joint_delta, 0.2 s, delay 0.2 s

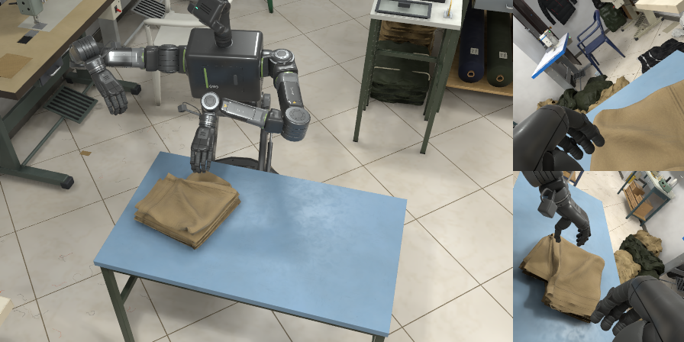R joints 124 78 -75 107 118 -89 -13, 405 -327 343, 0 0 -100, 63 78 0, 34, tips 15 22 124, 21 72 125, 4 71 125, -13 72 122, -27 74 109. L joints 94 16 -79 114 39 -98 82, 502 -34 179, 20 -2 -98, -97 11 -20, 50, tips 15 -14 124, 21 -79 125, 4 -79 125, -13 -79 122, -28 -82 110. Torso joints 173. Base. Camera 1932 336 1565, -71 -8 -70, -11 99 -1

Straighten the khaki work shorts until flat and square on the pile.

Rt500499500i500499500m500500500r500500500l500500500 L476467474477467529497490t500490499i500505500m500503500r500502500l500503500 B500500500
